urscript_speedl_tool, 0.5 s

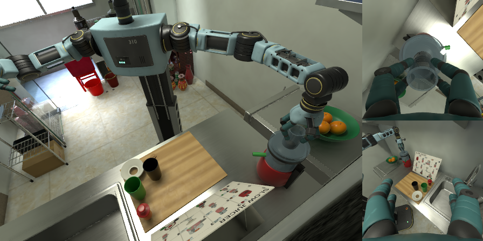R -599 269 387, 85 45 -28, -36 10 -93, 112, tips 19 -66 131, 19 66 131, -19 66 131, -19 -66 131. L 339 527 375, 1 100 0, -94 1 35, 30, tips 19 22 130, 19 -24 130, -19 -25 130, -19 25 131. Base. Camera 825, -9 73 67, 99 12 0

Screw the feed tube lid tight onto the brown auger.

speedl(in_tool([0.000, -0.001, 0.000, 0.00, 0.00, 0.00]), a=5) # right
rq_move(0) # right
set_thumb([0.000, 0.000, 0.000]) # right
set_index([0.000, 0.000, 0.000]) # right
set_middle([0.000, 0.000, 0.000]) # right
set_ring([0.000, 0.000, 0.000]) # right
speedl(in_tool([0.000, 0.002, 0.001, 0.00, 0.01, 1.82]), a=5) # left
rq_move(219) # left
set_thumb([0.000, 0.000, 0.000]) # left
set_index([0.000, 0.000, 0.000]) # left
set_middle([0.000, 0.000, 0.000]) # left
set_ring([0.000, 0.000, 0.000]) # left
set_base([0.000, 0.000, 0.000])
